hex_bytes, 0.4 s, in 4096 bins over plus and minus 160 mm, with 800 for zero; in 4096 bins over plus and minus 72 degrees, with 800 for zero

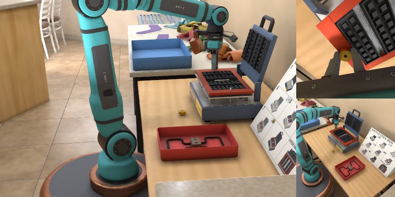R 279 498 1713, 0 100 0, -34 0 -94, 27. Camera 639, -1 35 94, 100 3 0

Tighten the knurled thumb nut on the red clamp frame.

8038078017FD7FFD18FFF
